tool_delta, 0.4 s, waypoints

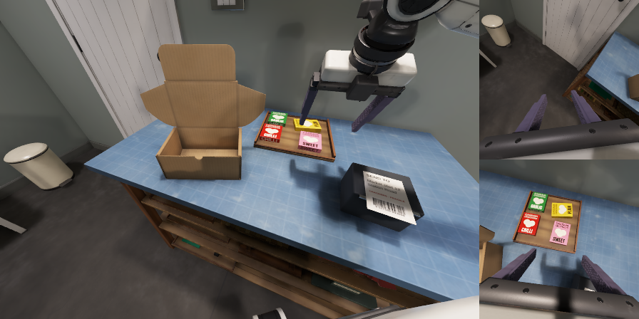R 227 197 369, 11 90 43, 96 1 -26, 116. L -666 147 130, 2 82 57, 88 -28 37, 62. Base. Head -13 41. Camera 353, 0 66 75, 100 0 0

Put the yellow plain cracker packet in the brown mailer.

R602497613504503492500 B500500500
